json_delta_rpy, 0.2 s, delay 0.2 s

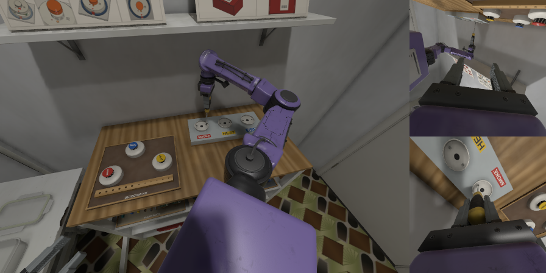R 354 -614 213, 0 -1 -100, -20 98 -1, 30. L 396 81 194, 0 -100 -6, 100 0 0, 60. Base. Head -62 49. Camera 86 -68 646, 30 -58 -75, -89 -46 0

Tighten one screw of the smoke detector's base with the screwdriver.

{"right": {"position": {"x": 0.9, "y": 1.7, "z": -0.1}, "rotation": {"roll": 0.1, "pitch": 0.1, "yaw": -21.5}, "grip": 0.22}}
